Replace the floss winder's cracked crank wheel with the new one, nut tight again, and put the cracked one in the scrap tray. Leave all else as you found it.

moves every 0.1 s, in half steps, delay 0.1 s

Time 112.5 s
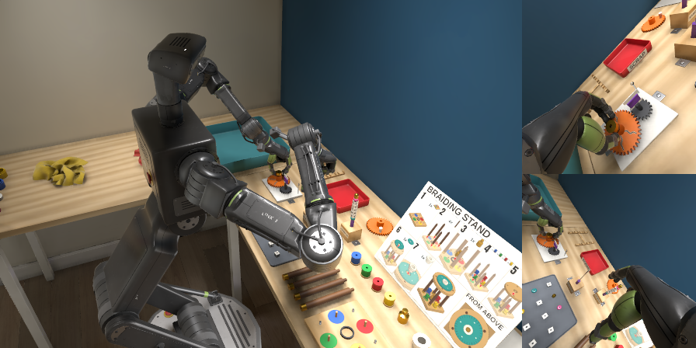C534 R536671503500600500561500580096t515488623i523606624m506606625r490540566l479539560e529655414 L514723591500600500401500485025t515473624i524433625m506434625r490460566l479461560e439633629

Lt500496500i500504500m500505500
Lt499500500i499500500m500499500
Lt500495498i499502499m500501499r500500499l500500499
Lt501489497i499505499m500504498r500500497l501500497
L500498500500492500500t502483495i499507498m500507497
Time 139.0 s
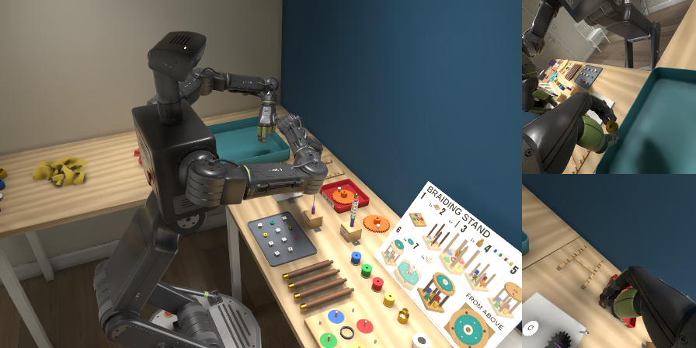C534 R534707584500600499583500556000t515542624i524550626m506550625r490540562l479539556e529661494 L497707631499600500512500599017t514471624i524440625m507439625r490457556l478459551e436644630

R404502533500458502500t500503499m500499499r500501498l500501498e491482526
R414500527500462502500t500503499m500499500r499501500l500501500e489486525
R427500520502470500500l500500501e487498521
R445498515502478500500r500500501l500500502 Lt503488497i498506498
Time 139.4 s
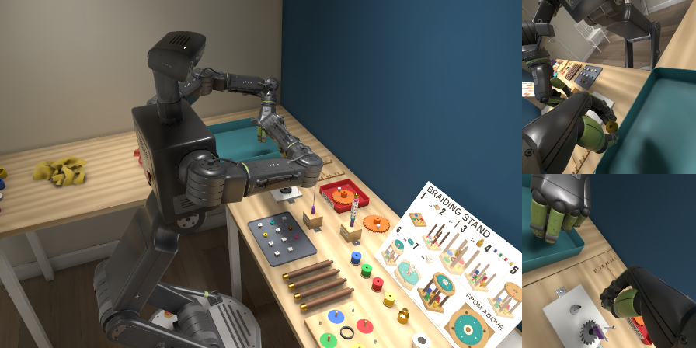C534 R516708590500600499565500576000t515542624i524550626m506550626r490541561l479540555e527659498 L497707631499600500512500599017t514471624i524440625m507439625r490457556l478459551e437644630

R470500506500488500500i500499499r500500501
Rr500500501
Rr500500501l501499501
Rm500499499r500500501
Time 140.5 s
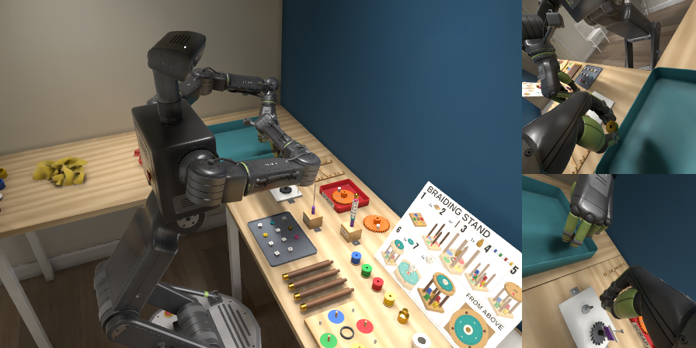C534 R512708591500600499560500580000t514540625i523548625m506550625r490541563l479539557e526659500 L497707631499600500512500599017t515472624i523440625m507439624r490457556l478459551e437644630

hold
hold
hold
hold
hold
hold
hold
hold
hold
hold
hold
hold
Ri501502500
hold
hold
hold
hold
hold
hold
hold
Rr500500501
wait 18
R525502477502512500500t500502499i501504501
R554506457502526500500t500494500i502510502m500507501l501500501
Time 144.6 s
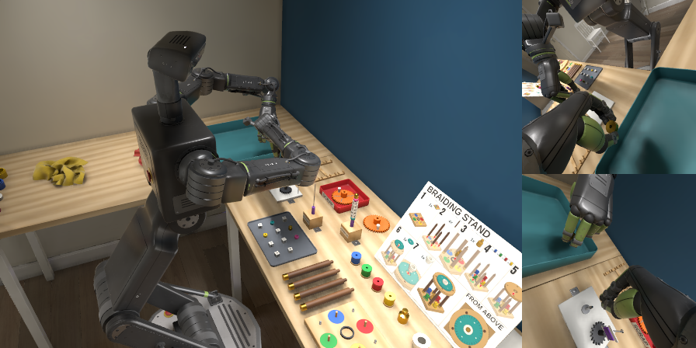C534 R512708591500600499561500579000t515540624i524548625m506550625r490541563l478539557e527659498 L497707631499600500512500599017t515472624i523440625m507439625r490457556l478459551e437644630

R577510440500538502500t499480501i503526503m501517501r500500502l501500502
R590512431500544502500t500471500i503529501m500526500l500500502e525506453
R598510425500550500500i499523499m500523500r500500502l500500502e525502451
R602508421500552500500i498514497m499516499e521504453
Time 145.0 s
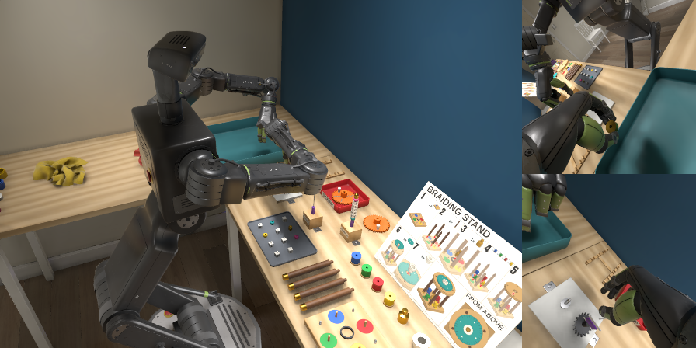C534 R530711578499600500581501558039t514518625i527573627m507571626r490540565l479539559e533661488 L498707631499600500512500599017t515472624i523440625m507439625r490457556l478459551e437644630

R602506421500550500500e516506455
R604506422500550500500i499503499e514502459
R602506421500552500500m500501500e512498465
R603502419500552500500e510500468
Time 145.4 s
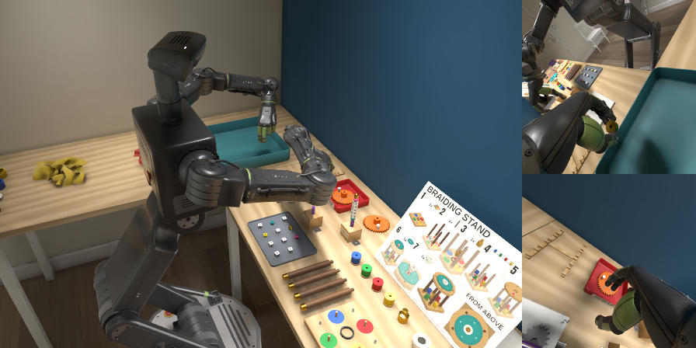C534 R552713562499600500597501524057t514510624i524583625m506582625r490540566l479539560e536662478 L497707631499600500512500599017t515472624i523440625m507439625r490457556l478459551e436644630

R603500419498552500500e507498474
R602502421498550500500e505498482
R602504421500550498500e505494488
R598510421500550498500 Li500505499
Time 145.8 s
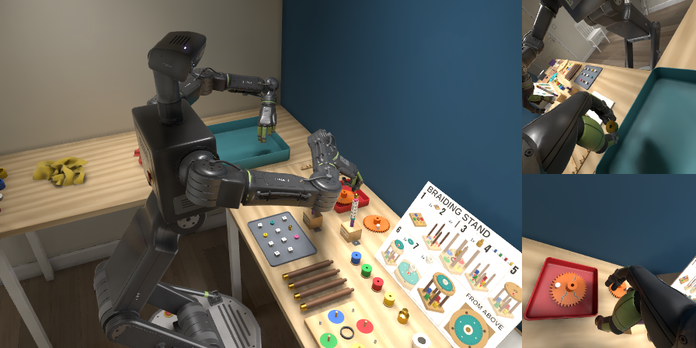C534 R575714546499600500599501485058t514510624i524583625m506583625r490540566l479539560e538661472 L497707631499600500512500599017t515472624i523440625m507439625r490457556l478459551e436644630

R590512429500548500500
R579516438500542500500
R565520449500534498500
R548520461500526498500
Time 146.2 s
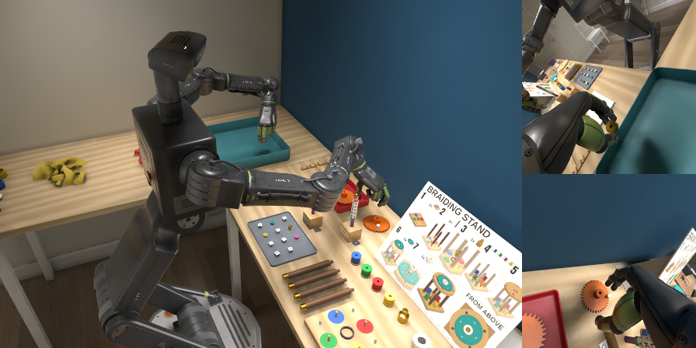C534 R595717532499600500588501453058t514510624i524583625m506583625r490540566l479539560e537661475 L498707631499600500512500599017t515471624i524440626m507439625r490457556l478459551e436644630

R525512477500514500500
hold
R498498498500500498500
hold
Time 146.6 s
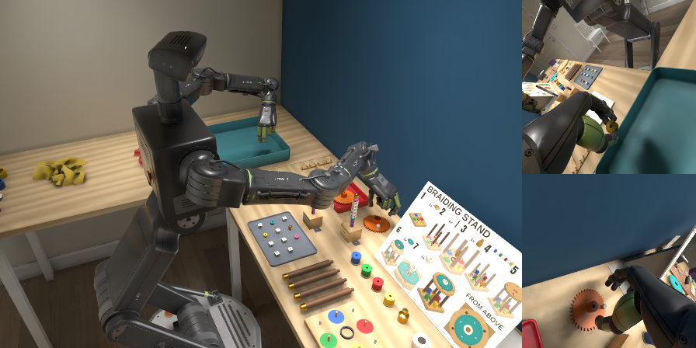C534 R600720528499600501584501445058t514510624i524583625m506583625r490540566l479539560e536662477 L497707631499600500512500599017t515471624i524440626m507439625r490457556l478459551e436644630

hold
R498512498t501507500i500494500m500494500
R496530500t501513500i500488500m500488500
R496538500t500512500i500488500m500489500 Lt502488497i498506498
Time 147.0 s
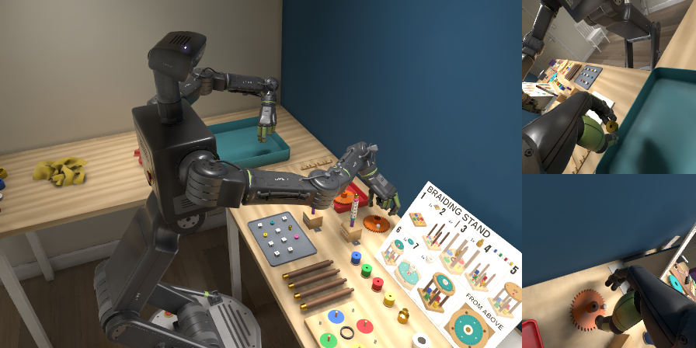C534 R599722528500600500584501445050t515514624i524580625m506579625r490540566l479539560e536663478 L497707631499600500512500599017t515471624i524440626m507439625r490457556l478459551e436644630

R498538500t500504500i499498500m500499500
R498536498t500501500i500497500m500498500
R496530498498500498500t500502500i500497500m500497500
R498522496t501510498i500493499m500493499r500500497l500500498
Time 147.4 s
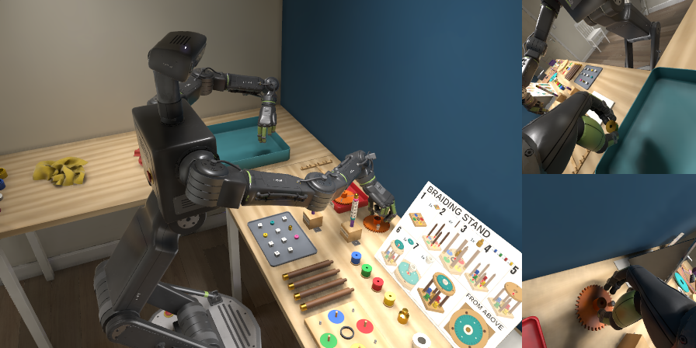C534 R599730529500600500584500445035t515522624i524572625m506572625r490540566l479539560e533667481 L497707631499600500512500599017t515471624i523440626m507439625r490457556l478459551e436644630

R498516496500500500500t500503500i500498500m500499500r500499500l501500500
R498506498t500499500i500501500r500500501l500500501
Rl500500501
R498498498
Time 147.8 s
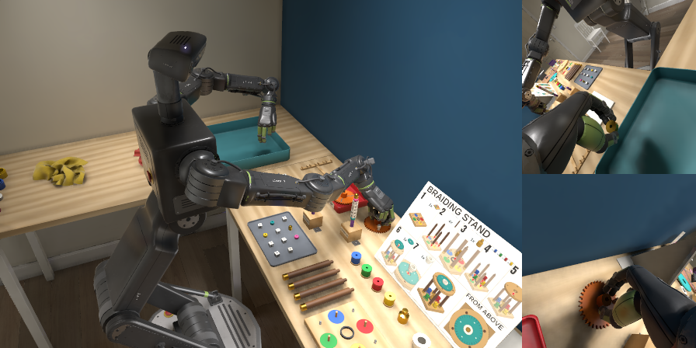C534 R599734529500600500584500445029t515525624i524569625m506569625r490540566l479539560e533668482 L497707631499600500512500599017t515471624i523440626m507439625r490457556l478459551e436644630

hold
Rt500504500i500495500m500496500
hold
Ri500495500m500495500
Rt500503500i500495500m500495500
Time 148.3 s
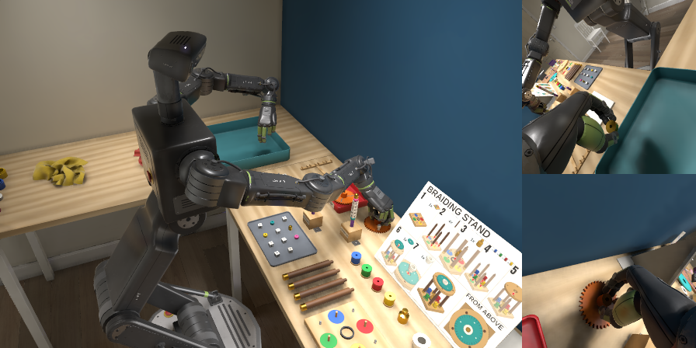C534 R599734529500600500584500446022t515528624i524565625m506566625r490540566l479539560e533668482 L497707631499600500512500599017t515471624i523440626m507439625r490457556l478459551e436644630

Rt500503500i500495500m500495500
Ri500499500m500495500
Rt500498500i500501500m500495500
Rm500495500
